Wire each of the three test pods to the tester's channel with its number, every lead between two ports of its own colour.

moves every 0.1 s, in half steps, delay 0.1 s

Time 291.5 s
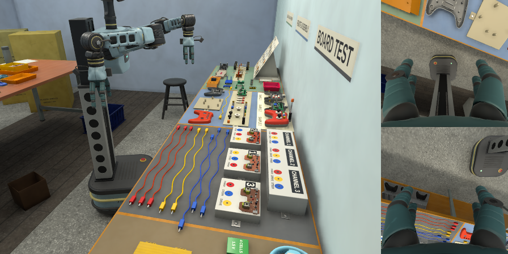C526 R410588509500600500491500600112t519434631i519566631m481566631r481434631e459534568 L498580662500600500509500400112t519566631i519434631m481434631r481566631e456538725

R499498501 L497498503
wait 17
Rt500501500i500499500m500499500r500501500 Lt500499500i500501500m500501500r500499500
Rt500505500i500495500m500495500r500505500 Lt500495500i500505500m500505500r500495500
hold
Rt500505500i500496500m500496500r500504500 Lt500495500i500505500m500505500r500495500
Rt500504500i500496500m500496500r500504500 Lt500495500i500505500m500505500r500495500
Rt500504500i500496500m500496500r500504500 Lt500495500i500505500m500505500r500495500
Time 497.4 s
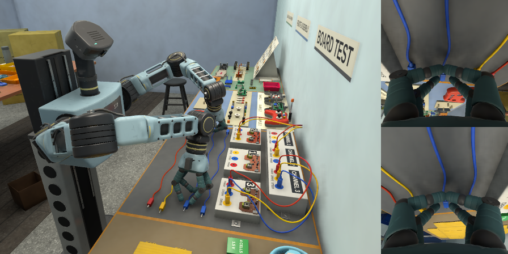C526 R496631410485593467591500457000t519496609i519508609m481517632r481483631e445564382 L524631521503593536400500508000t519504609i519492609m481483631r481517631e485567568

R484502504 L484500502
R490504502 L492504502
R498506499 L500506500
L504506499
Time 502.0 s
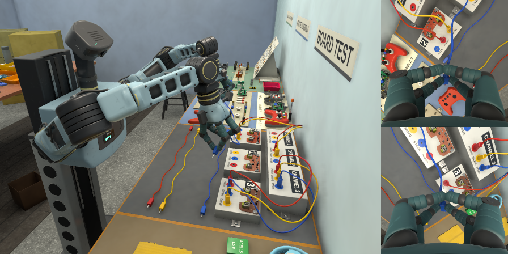C526 R521591423528596501568481429000t519496609i519508609m481507627r481485631e441555384 L533591517532594486411524461000t519504609i519492609m481493627r481516631e472563584

R559442525525520465500e503490512 L523448494466478477500e480504521
R564454526525520465500 L523456494466478479500
R568464527524522463500 L525464492469480481500
R574476527526522463500 L525474492471480482500
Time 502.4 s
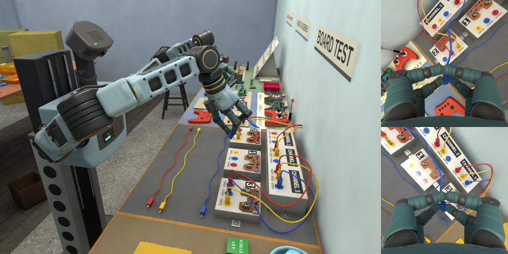C526 R534580428549587510553480417000t519496609i519508609m481507627r481485631e442554387 L538581516547583471422524442000t519504609i519492609m481493627r481516631e468564588

R578488526526522463500 L526484490473482482500
R581498528526520463500 L528494489473484484500
R581506528524520463500 L528502489476484485500
R581510530524520463500 L526508490476484487500
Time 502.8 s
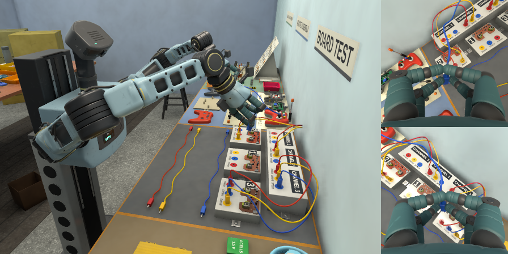C526 R548578433567572515537484409000t519496609i519508609m481507627r481485631e446556389 L544579514558573464431521431000t519504609i519492609m481493627r481516631e467567590

R579514528524522463500 L526514490476484485500
R572520526525522465500 L525520492473484484500
R563526522525520465500 L523530492471482482500
R547534515521516468500e518512516 L517540496469480481500
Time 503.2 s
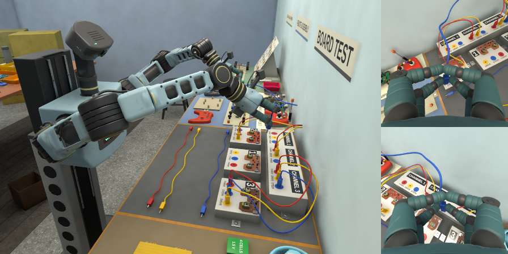C526 R562580437582555514522491403000t519496609i519508609m481507627r481485631e451559393 L549581512568562461440516422000t519504609i519492609m481493627r481516631e466571592

R533540509518514473500 L512550497466478479500
R517548504515512478500 L506562501466478479500
R508554500512510483500 L502574501467478481500
R505562497509506487500 L500582500474484486500
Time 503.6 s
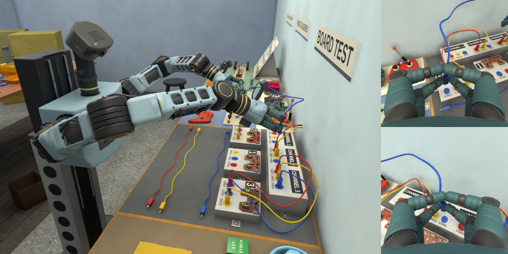C526 R568587439591541511513499401000t519496609i519508609m481507627r481485631e452561393 L552590512579545460452505412000t519504609i519492609m481493627r481516631e464579596

R505564497506504490500 L501586498483490490500
R505556495 L501572498490494494500
R503540497 L501556498
R500520498 L500530498
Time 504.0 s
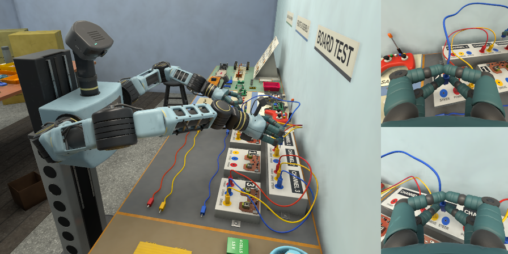C526 R570597439593536511511502401000t519496609i519508609m481507627r481485631e454567392 L553604512584537461458499409000t519504609i519492609m481493627r481516631e464584598

R498508499
hold
hold
L500498500
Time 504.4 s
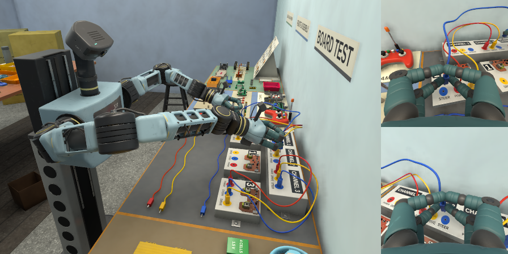C526 R570599439593535511511502401000t519496609i519508609m481507627r481485631e455568392 L553607512584536461458498409000t519504609i519492609m481493627r481516631e464584598

hold
hold
hold
hold
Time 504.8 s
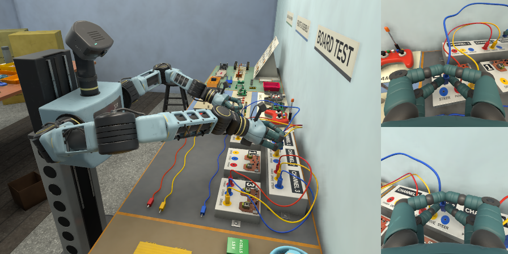C526 R570599439593536511511502401000t519496609i519508609m481507627r481485631e455568392 L553607512584536461458498409000t519504609i519492609m481493627r481516631e464584598

R497498497
hold
hold
hold
